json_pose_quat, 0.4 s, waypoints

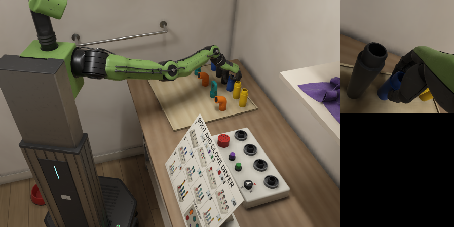R 508 -723 74, 5 -8 -100, 12 -99 8, 34, tips 15 20 125, 24 69 125, 6 68 126, -10 40 66. Base. Camera -1029 -675 1187, 73 14 -67, 17 -99 -2
{"arm": {"position": [0.508, -0.723, 0.074], "rotation": [0.039, 0.997, 0.059, 0.024], "gripper": 0.034, "thumb": [0.015, 0.020, 0.125], "index": [0.024, 0.069, 0.125], "middle": [0.006, 0.068, 0.126], "ring": [-0.010, 0.040, 0.066]}, "base": [0.000, 0.000, 0.000]}

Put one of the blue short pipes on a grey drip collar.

{"arm": {"position": [0.508, -0.718, 0.094], "rotation": [0.040, 0.997, 0.057, 0.024], "gripper": 0.014, "thumb": [0.019, 0.064, 0.107], "index": [0.021, 0.049, 0.118], "middle": [0.005, 0.049, 0.117], "ring": [-0.010, 0.040, 0.062]}}
